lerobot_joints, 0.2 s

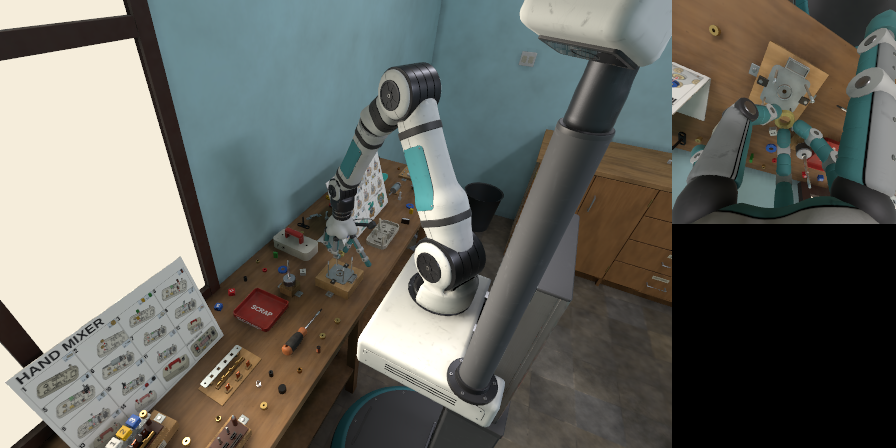R joints 26 26 126 0 28 -90, 431 -183 149, 0 0 -100, 45 89 0, 22, tips 0 -18 146, 109 -36 133, 11 16 146, -11 15 146, -109 -35 133. Torso joints 742. Base. Camera -18 624 958, 40 -69 -60, -86 -51 2
{"j1.pos": 26.4, "j2.pos": 25.7, "j3.pos": 126.3, "j4.pos": 0.2, "j5.pos": 27.7, "j6.pos": -89.9, "grip.pos": 14, "thumb_x.pos": 0.0, "thumb_y.pos": -18.5, "thumb_z.pos": 146.5, "index_x.pos": 109.2, "index_y.pos": -35.7, "index_z.pos": 132.6, "middle_x.pos": 11.5, "middle_y.pos": 16.5, "middle_z.pos": 146.3, "ring_x.pos": -11.2, "ring_y.pos": 15.0, "ring_z.pos": 146.5, "little_x.pos": -109.4, "little_y.pos": -35.2, "little_z.pos": 132.5, "t1.pos": 741.5, "forward.pos": 0.0, "left.pos": 0.0, "turn_left.pos": 0.0}

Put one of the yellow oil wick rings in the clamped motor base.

{"j1.pos": 26.3, "j2.pos": 27.9, "j3.pos": 126.1, "j4.pos": 0.2, "j5.pos": 25.8, "j6.pos": -89.9, "grip.pos": 5, "thumb_x.pos": 0.0, "thumb_y.pos": -16.2, "thumb_z.pos": 145.2, "index_x.pos": 109.0, "index_y.pos": -35.7, "index_z.pos": 132.9, "middle_x.pos": 10.4, "middle_y.pos": 14.5, "middle_z.pos": 145.3, "ring_x.pos": -9.4, "ring_y.pos": 13.3, "ring_z.pos": 145.3, "little_x.pos": -109.3, "little_y.pos": -35.0, "little_z.pos": 132.7, "t1.pos": 741.5, "forward.pos": 0.0, "left.pos": 0.0, "turn_left.pos": 0.0}
